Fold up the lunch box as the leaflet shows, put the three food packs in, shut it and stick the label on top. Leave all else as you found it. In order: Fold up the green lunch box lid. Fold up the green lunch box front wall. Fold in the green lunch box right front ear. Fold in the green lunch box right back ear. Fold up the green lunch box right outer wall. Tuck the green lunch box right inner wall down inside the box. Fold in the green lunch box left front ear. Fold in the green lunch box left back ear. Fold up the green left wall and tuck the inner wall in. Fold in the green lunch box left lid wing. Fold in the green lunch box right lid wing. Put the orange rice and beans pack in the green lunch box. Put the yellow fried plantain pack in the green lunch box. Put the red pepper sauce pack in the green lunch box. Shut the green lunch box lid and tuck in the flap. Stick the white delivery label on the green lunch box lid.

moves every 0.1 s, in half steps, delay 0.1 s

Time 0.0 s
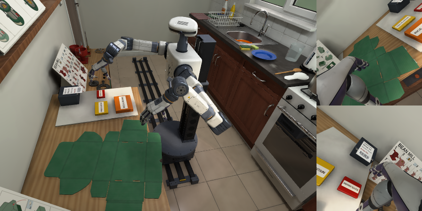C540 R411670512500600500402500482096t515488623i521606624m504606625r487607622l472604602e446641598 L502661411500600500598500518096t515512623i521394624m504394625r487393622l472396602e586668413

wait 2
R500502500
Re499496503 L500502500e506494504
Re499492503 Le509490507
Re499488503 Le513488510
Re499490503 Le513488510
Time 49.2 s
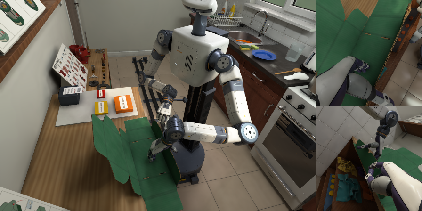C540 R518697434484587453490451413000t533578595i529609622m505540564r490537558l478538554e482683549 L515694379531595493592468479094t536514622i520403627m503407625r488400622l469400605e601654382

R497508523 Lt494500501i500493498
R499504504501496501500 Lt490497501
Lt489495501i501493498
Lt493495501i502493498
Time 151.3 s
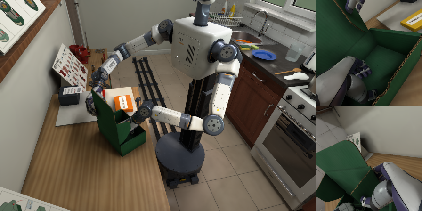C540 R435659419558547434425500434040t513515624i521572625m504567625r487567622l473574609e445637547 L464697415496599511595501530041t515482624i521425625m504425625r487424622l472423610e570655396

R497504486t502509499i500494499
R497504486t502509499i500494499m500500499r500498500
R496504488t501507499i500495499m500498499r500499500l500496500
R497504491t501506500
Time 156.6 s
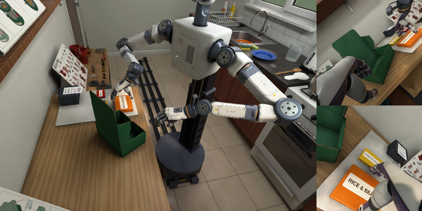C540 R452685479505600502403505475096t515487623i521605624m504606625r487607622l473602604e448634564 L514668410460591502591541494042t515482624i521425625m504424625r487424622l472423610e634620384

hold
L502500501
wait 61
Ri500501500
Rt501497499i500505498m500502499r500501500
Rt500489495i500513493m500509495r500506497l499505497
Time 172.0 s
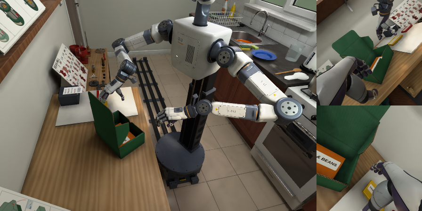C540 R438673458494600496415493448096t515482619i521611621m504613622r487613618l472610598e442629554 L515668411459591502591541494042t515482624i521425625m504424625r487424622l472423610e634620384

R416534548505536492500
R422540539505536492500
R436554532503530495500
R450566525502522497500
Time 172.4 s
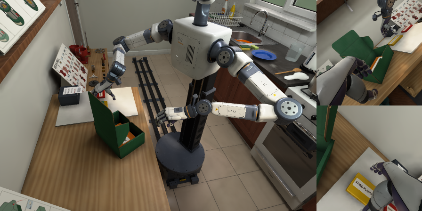C540 R423680466499600499405499467096t515482619i521611621m504613622r487613618l472610598e443629558 L515668411460591502591541494042t515482624i521425625m504424625r487424622l472423610e634620384

R474548514501512498500
R489520505
hold
R500498500500500500500
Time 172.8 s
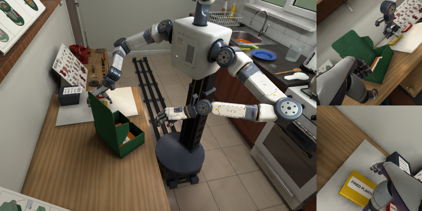C540 R419688468500600500403500475096t515482619i521611621m504613622r487613618l472610598e445632558 L515668411460591502591541494042t515482624i521425625m504424625r487424622l472423610e634620384

hold
R500500500
R500510500t500510505i500489504m500487503r500489504l500486508
R500526500i500488504
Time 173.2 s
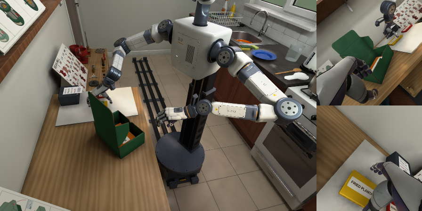C540 R419688468500600500403500475096t515482619i521611621m504613622r487613618l472610598e445632558 L515668411460591502591541494042t515482624i521425625m504424625r487424622l472423610e634620384

R500538500500502500500t500510504r500489503
R499542502t500510501i500491501m500490501r500488501l500497502
R500534500i500486500m500487500r500488500l500499501e501506496
R500518500t499504500m500488500r500489500l500490503e499500497
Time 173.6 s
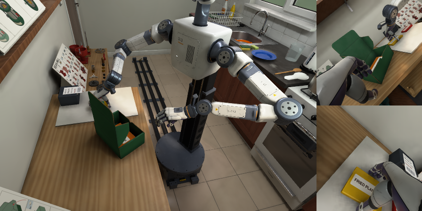C540 R418695468500600500403500475086t516496625i521596625m504597625r487597622l472597606e446634558 L515668411460591502591541494042t515482624i521425625m504424625r487424622l472423610e634620384

Rt499510500i500490500m500489500r500489500l500491503
Rt500501500i500501500m500495500r500495500l500492502
Ri500501500m500499500r500501500l500497501
Rt500508501i500495500m500499500r501500500l500497500
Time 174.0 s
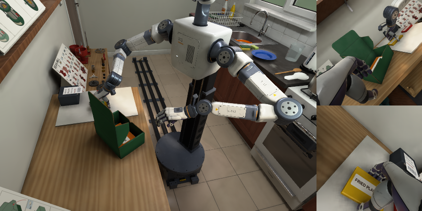C540 R418696468500600500403500476078t515496624i521589625m504589625r487588622l472588609e446634557 L515668411459591502591541494042t515482624i521425625m504424625r487424622l472423610e634620384

Rt500516501i500491500m500497500r500499500
Rt500521501i500488500m500495500
Rm500494500
Rt500520501i499488500m500493500r500497500l500499500
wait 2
R502470501
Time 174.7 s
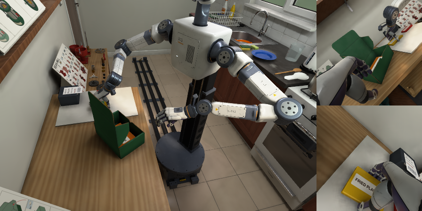C540 R418696468500600500403500475075t515499624i521589625m504589625r487589622l472584609e446634557 L515668411460591502591541494042t515482624i521425625m504424625r487424622l472423610e634620384

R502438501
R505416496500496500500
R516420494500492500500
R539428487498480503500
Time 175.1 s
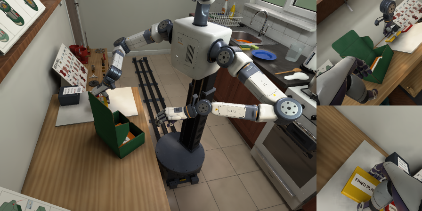C540 R420683468500600500404500473075t515499624i521588625m504589625r487589622l472584609e444630559 L515668411460591502591541494042t515482624i521425625m504424625r487424622l472423610e634620384

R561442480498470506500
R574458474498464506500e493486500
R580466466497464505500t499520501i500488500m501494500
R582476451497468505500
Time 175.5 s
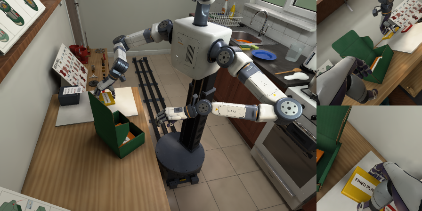C540 R432674464496600498411496454075t515499624i521588625m504589625r487589622l472584609e443628559 L515668411460591502591541494042t515482624i521425625m504424625r487424622l472423610e634620384

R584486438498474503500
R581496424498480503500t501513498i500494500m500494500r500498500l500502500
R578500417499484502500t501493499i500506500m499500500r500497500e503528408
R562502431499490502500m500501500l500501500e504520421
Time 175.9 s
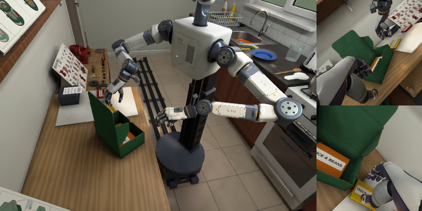C540 R448671450494600495420492440042t515521625i521575625m504581625r487586622l472585609e442631549 L515668411460591502591540494042t515482624i521425625m504424625r487424622l472423610e634620384

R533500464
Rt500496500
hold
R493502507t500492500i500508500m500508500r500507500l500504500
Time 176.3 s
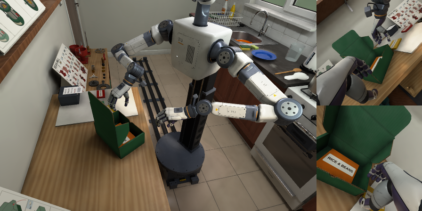C540 R454671444493600495422491438058t515510624i521583625m504583625r487584622l472586609e443634538 L515668411459591502591541494042t515482624i521425625m504424625r487424622l472423610e634620384

R475504520502502497500t500481499i500519500m500520500r500518500l500514496
R456508534503506495500t500473496i500529495m500525498r500526496l500521491
R445510543503508495500t500476494i500523494m500520497r500522495l500518491
R444512545503506495500m500514496r500514495
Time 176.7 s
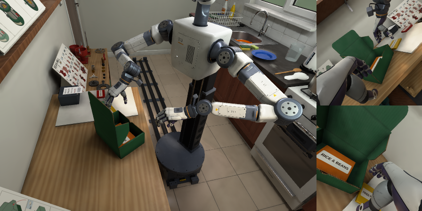C540 R448672448495600497421494439096t515489623i521606623m504604624r487605620l472602603e443633543 L515668410459591503591541494042t515482624i521425625m504424625r487424622l472423610e634620384

R444510545503506495500r500507498l500504497
R448514540503506495500l500504497e498480547
R459524530503504495500e500486536
R471534522502504497500e504496524
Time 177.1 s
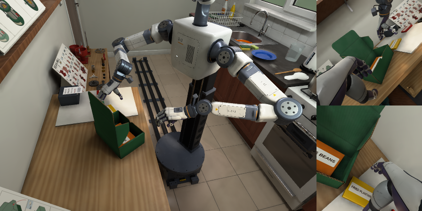C540 R437676458499600499418499443096t515480619i521614620m504614621r487615617l473609599e442629555 L515668411460591502591541494042t515482624i521425625m504424625r487424622l472423610e634620384

R484542513l499503498
R493544507
R499544502
R501538498
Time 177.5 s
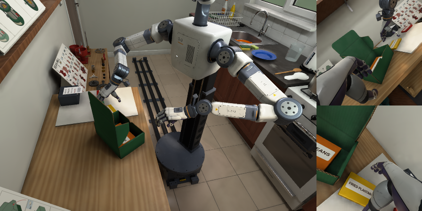C540 R435683460500600500417500444096t515479619i521614620m504614621r487615617l472611597e443630557 L515668411460591502591541494042t515482624i521425625m504424625r487424622l472423610e634620384

R500522500
hold
R500500500
hold
hold
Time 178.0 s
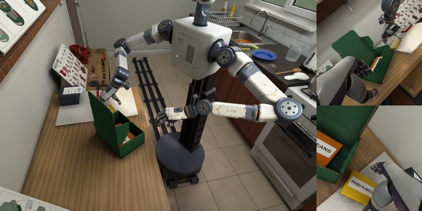C540 R435687459500600500417500444096t515479619i521614620m504614621r487615617l472612597e444632557 L515668411460591502591541494042t515482624i521425625m504424625r487424622l472423610e634620384

R494514498500496500500t500503501i500496502m500497501r500496502l500496503
R489528498500492500500t500513506i500487506m500487504r500487504l500485509
R491544499500492500500r500487504
R496546499t500511504i500488504m500489503r500489503
R500534500t500510501i500491501m500489501r500488501
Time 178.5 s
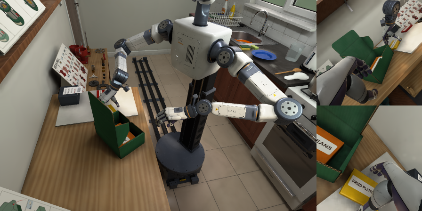C540 R433692459500600500420500440096t515488623i521605624m504605624r487605621l472600604e445634557 L515668411460591502591541494042t515482624i521425625m504424625r487424622l472423610e634620384

Ri500488500m500487500r500487500
Rt500503500i500490499m500488500r500489500l500493503
Rt500509500i500490500m500488500r500490500l501489503
Rt500505501i500501500m500501500r500499500l501494503
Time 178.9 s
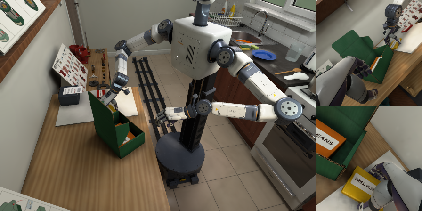C540 R433696459500600500420499440079t515497624i521591626m504591625r487591622l472596606e446635557 L515668411460591502591541494042t515482624i521425625m504424625r487424622l472423610e634620384

Rt500514501i500500501m500501500r500499500
Rt499521501i500495501m500499500r500499500
Rt499521500i500491500m500496500
Ri500489500m500494500r501497500l500499500
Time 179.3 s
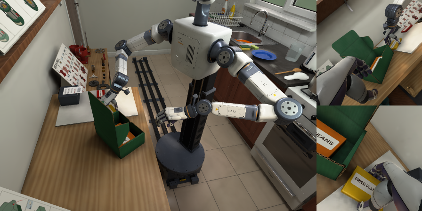C540 R433696459500600500420499440076t516501625i521591626m504592625r487591622l473590609e446635557 L515668411460591502591541494042t515482624i521425625m504424625r487424622l472423610e634620384

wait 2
Ri500490500
hold
R500484500
R500456500e487478501
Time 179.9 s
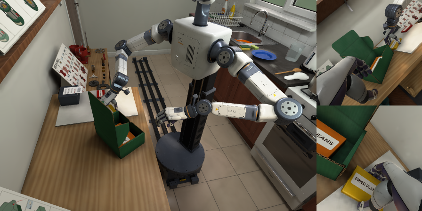C540 R433696459500600500420499440075t515501624i521590625m504591625r488591622l473589609e446635557 L515668411460591502591541494042t515482624i521425625m504424625r487424622l472423610e634620384

R502424501499500502500
R507404504497502505500
R521400497496500507500
R543412478493498507500
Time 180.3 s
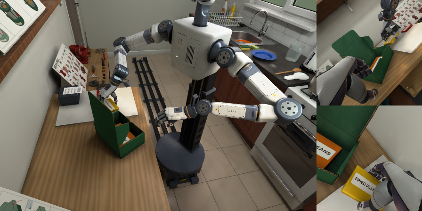C540 R434680460497600498419497441075t515501624i521590625m504591625r488591622l473589609e444630558 L515668411460591503591541494042t515482624i521425625m504424625r487424622l472423610e634620384

R563440455494496506500e491502448
R575470432498492503500e495518420
R581492420499490502500e503528401
R584502416499490502500e510532397
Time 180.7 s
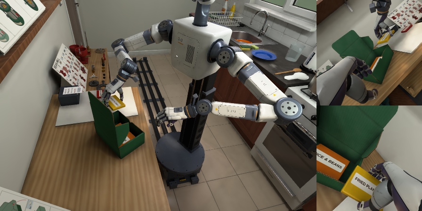C540 R447670449494600495422492438075t515501624i521590625m504591625r488591622l473589609e442630550 L515668411460591502591541494042t515482624i521425625m504424625r487424622l472423610e634620384

R583502418499492502500e516528396
R583502418499490502500e523524396
R561504414500492500500e524516401
R529508404502492497500e524504408
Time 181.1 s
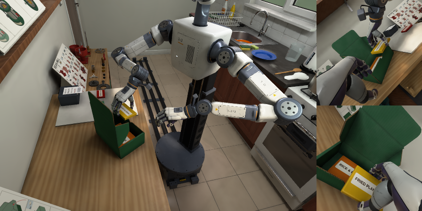C540 R465671430493600494427491432075t515501624i521590625m504591625r488591622l473589609e446637523 L515668411460591502591540494042t515482624i521425625m504424625r487424622l472423610e634620384

R485514402507494493500e518492421
R445516409509498489500e513482437
R437514435507500490500e507484457
R463506469503500495500
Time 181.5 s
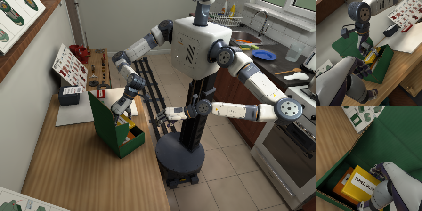C540 R459674413499600499428498431075t515501624i521590625m504591625r488591622l473589609e449635511 L515668410460591502591540494042t515482624i521425625m504424625r487424622l472423610e634620384

hold
hold
hold
R496524502
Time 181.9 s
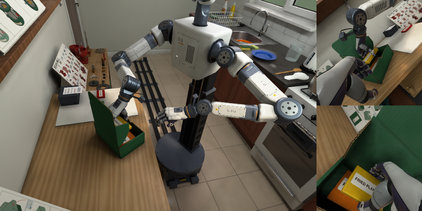C540 R457674411500600500428500430075t515501624i521590625m504591625r488591622l473589609e450634508 L515668411460591502591541494042t515482624i521425625m504424625r487424622l472423610e634620384

R493548500500502500500
R494564501
R500562500
R502556501
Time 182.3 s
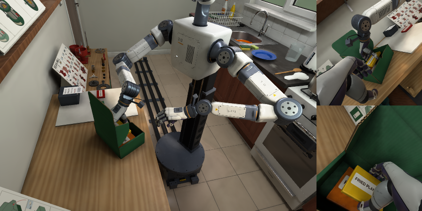C540 R456683411500600500428500431075t515501624i521590625m504591625r488591622l473589609e451637509 L515668411460591502591540494042t515482624i521425625m504424625r487424622l472423610e634620384

R500542500
R500522500
R500508500
hold
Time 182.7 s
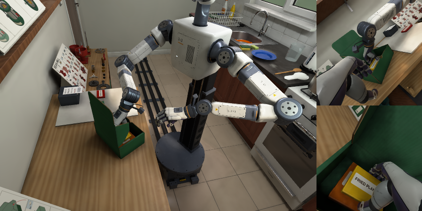C540 R456691411500600500428500431075t515501624i521590625m504591625r488591622l473589609e453641510 L515668411460591502591541494042t515482624i521425625m504424625r487424622l472423610e634620384

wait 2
Rt500510501i500495501m500497500r500498500
Rt499500500i500499500m500499500r500500501
Rt500498500i500502500m500502500r500502500l500502500
Rt500496500i500504500m500505500r500504500l500504499
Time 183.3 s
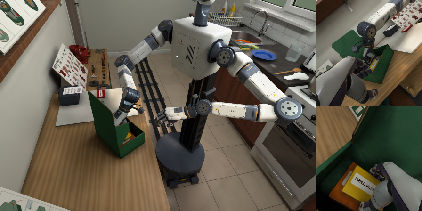C540 R456691411500600500428500431076t515500624i521591626m504591625r487591622l473589609e453641510 L515668411460591502591541494042t515482624i521425625m504424625r487424622l472423610e634620384

Rt500492500i500512500m500512500r500511499l500513495
Rt500490498i500509500m500512500l499513494
Rt500494499i500506499r500508500
Ri500502500m500503500r500504500l499504498
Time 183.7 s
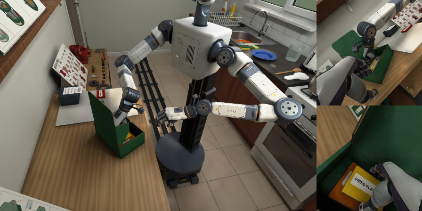C540 R456691411500600500428500431095t515492624i521602625m504602625r487601621l473599605e453641510 L515668411460591502591541494042t515482624i521425625m504424625r487424622l472423610e634620384

hold
Ri500504499r500501500
hold
Rm500502499
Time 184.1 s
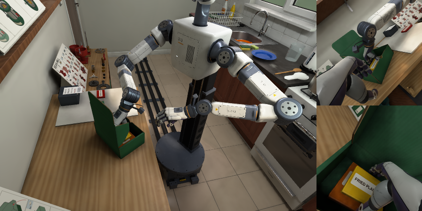C540 R456691411500600500428500431096t515489623i521604625m504604626r487605621l472603603e453641510 L515668411460591502591541494042t515482624i521425625m504424625r487424622l472423610e634620384

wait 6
Rm499503500
hold
hold
hold
hold
hold
R500480500e492486497
R501448498e484474495
R506424509497500501500m500502499
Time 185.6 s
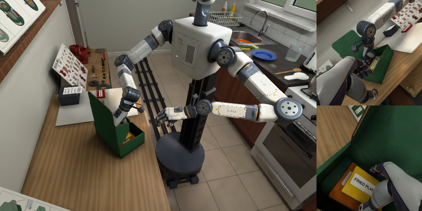C540 R456686411500600500428500431096t515489623i521604625m503605626r487605621l472603603e452639510 L515668411460591502591541494042t515482624i521425625m504424625r487424622l472423610e634620384

R512422529495500504500
R518438557493500507500m501500500
R523458585491500511500m501498500
R512476601491504511500e476500587
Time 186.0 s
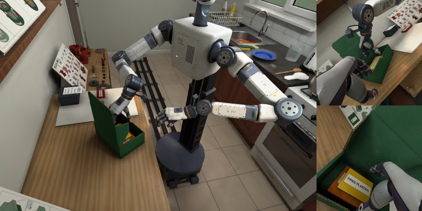C540 R459674419496600496428494431096t515489623i521604625m504606625r487605621l472603603e449636514 L515668410459591503591541494042t515482624i521425625m504424625r487424622l472423610e634620384

R490486606493508507500e478494596
R464492598498510503500e480486597
R444498590501512498500
R432500585504516498500
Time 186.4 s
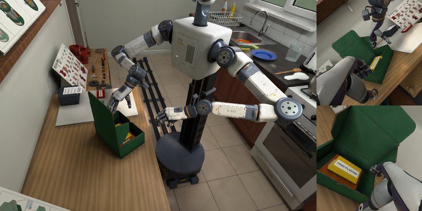C540 R455671439491599491425487435096t515489623i521604625m504605625r487605621l472603603e444636533 L515668411459591503591541494042t515482624i521425625m504424625r487424622l472423610e634620384

R430502585505516496500
R432504585503516495500e497468589
R431508586503516495500e500464588
R435512589503518495500e505466587
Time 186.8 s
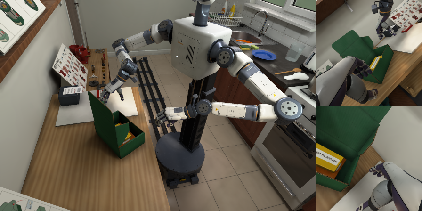C540 R441672457493600494417491444096t515489623i521604625m504605625r487605621l472603603e443631552 L515668411459591503591541494042t515482624i521425625m504424625r487424622l472423610e634620384

R438516591502518497500e513468583
R440518588502518497500
R441520590502520497500
R441520590503520495500
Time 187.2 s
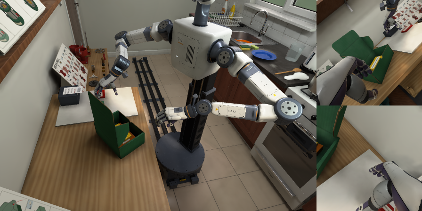C540 R428675475495600497411494455096t515489623i521604625m504605625r487605621l472603603e445624570 L515668411459591502591541494042t515482624i521425625m504424625r487424622l472423610e634620384

R441520590503518495500
R439520589502518497500
R439518589502518497500
R445530584502518497500
